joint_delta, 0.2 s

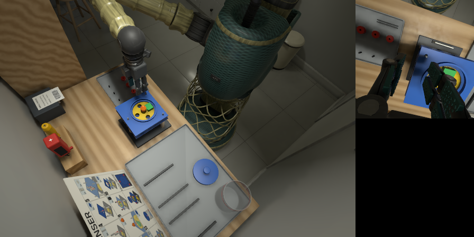R joints 124 54 81 121 117 96 -98, 567 -200 190, 0 0 -100, 26 96 0, 44. Torso joints 473. Camera 916 192 879, -42 -22 -88, -60 80 9

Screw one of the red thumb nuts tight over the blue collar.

R486560495541477507483500
